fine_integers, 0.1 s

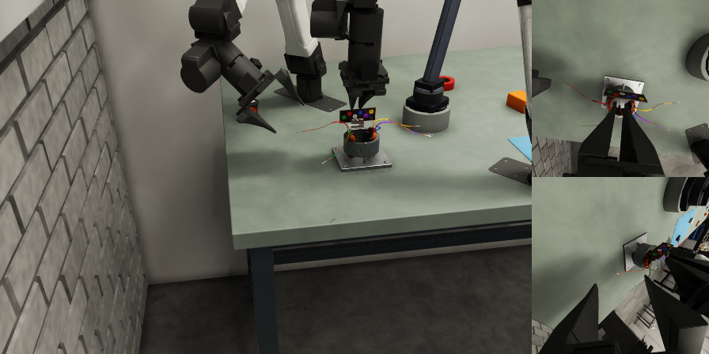R 306 -126 939, -34 62 -71, -67 37 64, 75. L 209 -28 960, -1 -3 -100, -78 62 -2, 13. Camera 996 613 1400, -56 -65 -51, -74 67 -5
30569,-12588,93924,12801,-25759,-11917,7500,20871,-2849,96025,13583,-28099,433,1321

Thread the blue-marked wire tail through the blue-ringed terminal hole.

30584,-12598,93919,12796,-25761,-11915,7500,21119,-1278,96875,13497,-28223,579,1320
